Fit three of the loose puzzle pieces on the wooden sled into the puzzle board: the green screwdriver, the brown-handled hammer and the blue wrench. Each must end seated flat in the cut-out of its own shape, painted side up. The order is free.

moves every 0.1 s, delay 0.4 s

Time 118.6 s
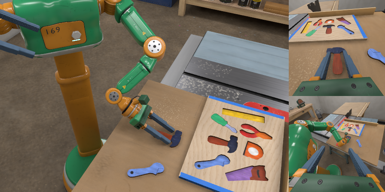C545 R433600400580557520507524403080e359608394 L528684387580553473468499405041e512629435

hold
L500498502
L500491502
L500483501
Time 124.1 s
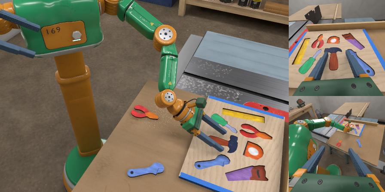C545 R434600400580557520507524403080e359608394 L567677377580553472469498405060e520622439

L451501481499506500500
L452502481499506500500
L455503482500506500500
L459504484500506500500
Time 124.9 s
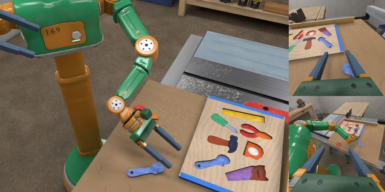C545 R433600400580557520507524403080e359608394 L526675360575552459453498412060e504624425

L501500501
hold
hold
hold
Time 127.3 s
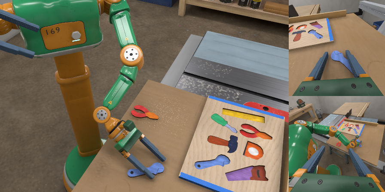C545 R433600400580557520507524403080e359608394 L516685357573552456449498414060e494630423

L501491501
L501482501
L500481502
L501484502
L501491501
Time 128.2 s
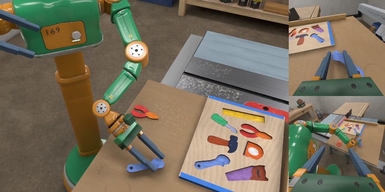C545 R433600400580557520507524403080e359608394 L516677357573552455448498414040e499626423

L526499506
L539499507500499500500
L547500508
L551500508500499500500e522492512
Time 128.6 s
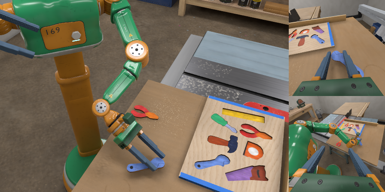C545 R433600400580557520507524403080e359608394 L516677357573552456449499414040e498626423

L550500508500499500500
L549500509
L549500509499499500500
L547501508
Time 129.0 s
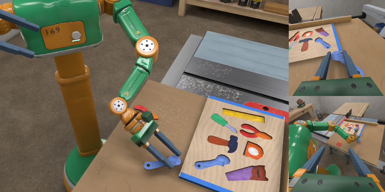C545 R433600400580557520507524403080e359608394 L532677359573552456449498414040e508624428

L542502507500499499500
L531503506
L519503504
L508502503
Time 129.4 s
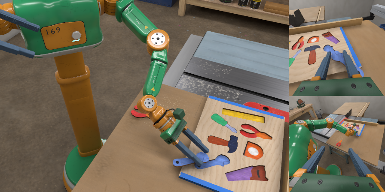C545 R433600400580557520507524403080e359608394 L553677362573552457451498413040e515622433

hold
hold
hold
hold
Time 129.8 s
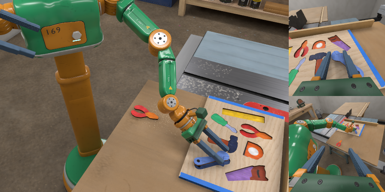C545 R434600400580557520507524403080e359608394 L568679364574552457451498413040e516623434

hold
L499499501
L498499501
hold
L499499501
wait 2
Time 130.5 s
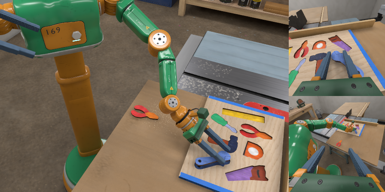C545 R434600400580557520507524403080e359608394 L568679365574552457451498413040e516623434

L500503500
L500506498499499501500
L499505499
L499503501
L499502502
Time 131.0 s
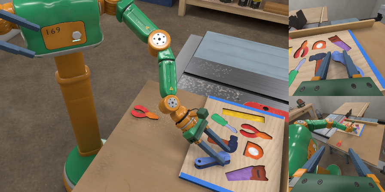C545 R433600400580557520507524403080e359608394 L568679364574552457451498413040e515623434

L499502502
hold
hold
hold
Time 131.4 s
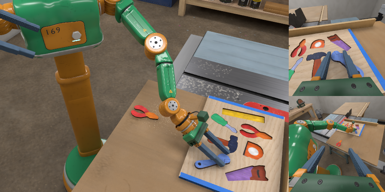C545 R433600400580557520507524403080e359608394 L568681363574552458452497412040e513625432

L499499501500500500511
hold
hold
hold
L499495502500500500509
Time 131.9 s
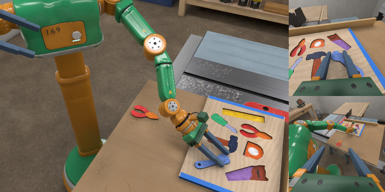C545 R433600400580557520507524403080e359608394 L568682363574552458452497412040e512626432

L498486503
L496474504500500500521
L492465507
L489463509
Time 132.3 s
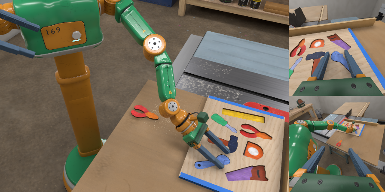C545 R433600400580557520507524403080e359608394 L568682363574552458452497412051e512626432

L488467509
L488474508
L491481506
L494489505e502493500
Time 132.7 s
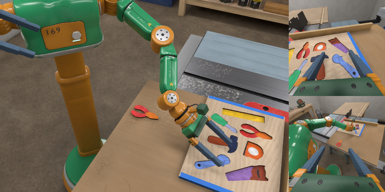C545 R434600400580557520507524403080e359608394 L566672364574552458452497412080e519619436

L498496503e500495498
hold
hold
L499499501
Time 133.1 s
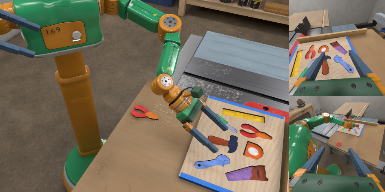C545 R433600400580557520507524403080e359608394 L561660367574552457452497413080e524613441

hold
hold
hold
hold
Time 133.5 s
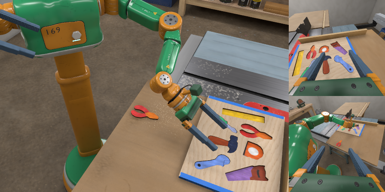C545 R434600400580557520507524403080e359608394 L561659368574552458452497412080e524612441

hold
hold
hold
hold
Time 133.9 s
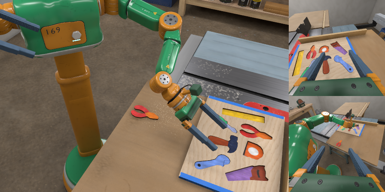C545 R433600400580557520507524403080e359608394 L560659368574552458452497412080e524612441

hold
hold
hold
hold
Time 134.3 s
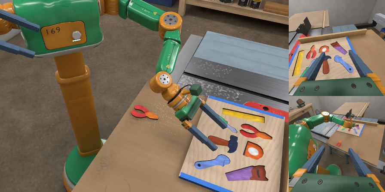C545 R433600400580557520507524403080e359608394 L560659368574552458452497412080e524612441

done
